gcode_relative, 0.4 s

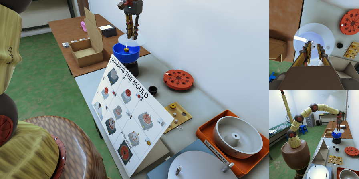R 693 352 258, 1 0 -100, 13 -99 1, 23. Base. Camera 141 -269 613, 49 54 -69, 74 -67 1

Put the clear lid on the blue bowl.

G91 G1 X-27.6 Y19.1 Z-12.2 A0.4 B0.1 C5.9 S0.8
